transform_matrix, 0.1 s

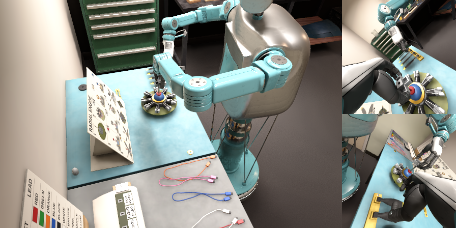R 377 -241 112, 0 0 -100, 26 97 0, 21, tips 17 21 107, 17 71 107, 6 44 74. L 442 -41 166, 0 -1 -100, -18 98 -1, 49, tips 15 -15 124, 21 -78 125, 4 -79 125. Base. Camera 509 935 962, -9 -69 -72, -99 11 2
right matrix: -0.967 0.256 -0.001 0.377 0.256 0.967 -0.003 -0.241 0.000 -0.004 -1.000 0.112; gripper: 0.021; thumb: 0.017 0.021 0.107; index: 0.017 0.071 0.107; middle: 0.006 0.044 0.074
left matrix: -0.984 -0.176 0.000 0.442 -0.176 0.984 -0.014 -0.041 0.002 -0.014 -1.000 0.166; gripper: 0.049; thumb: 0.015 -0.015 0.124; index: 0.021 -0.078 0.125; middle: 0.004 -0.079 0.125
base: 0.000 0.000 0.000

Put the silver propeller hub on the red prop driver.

right matrix: -0.967 0.256 -0.001 0.377 0.256 0.967 -0.003 -0.240 0.000 -0.003 -1.000 0.112; gripper: 0.022; index: 0.017 0.072 0.107
left matrix: -0.984 -0.178 0.004 0.448 -0.178 0.984 -0.017 -0.045 -0.001 -0.018 -1.000 0.162; gripper: 0.034; thumb: 0.016 -0.028 0.122; index: 0.020 -0.068 0.124; middle: 0.004 -0.074 0.124
